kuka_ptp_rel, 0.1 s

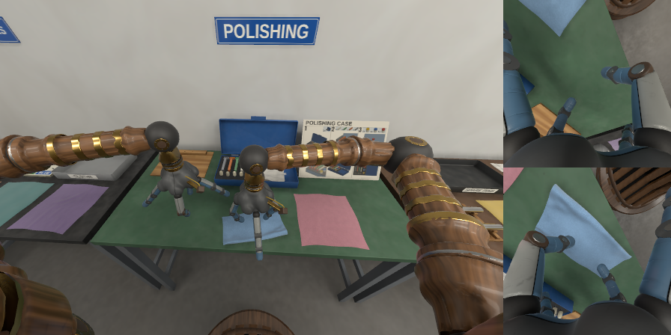R joints 26 89 -90 127 89 -91 2, 472 10 928, 0 -1 -100, -15 99 -1, 70, tips 0 -45 179, 146 0 158, 0 45 179, -146 0 158. L joints 65 96 -86 134 96 -89 81, 500 259 976, 1 1 -100, -98 -20 -1, 78, tips 0 49 179, 146 0 157, 0 -48 178, -145 0 158. Torso joints 240. Base. Camera 120 6 1493, 75 3 -66, 4 -100 0

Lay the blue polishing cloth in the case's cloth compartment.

R: PTP_REL {A1 0.37, A2 -0.93, A3 -1.34, A4 0.35, A5 -1.97, A6 0.74, A7 -0.70}
L: GRIP(78.0)
